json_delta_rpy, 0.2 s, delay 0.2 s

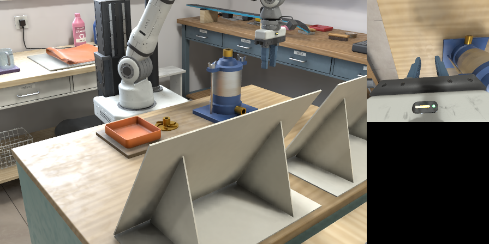R 533 288 169, 2 0 -100, 18 -98 0, 34. Camera 1540 -668 532, -79 48 -39, 52 85 0

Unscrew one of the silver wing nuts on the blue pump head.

{"arm": {"position": {"x": -9.0, "y": -25.8, "z": 32.1}, "rotation": {"roll": 0.1, "pitch": 0.7, "yaw": 6.9}}}
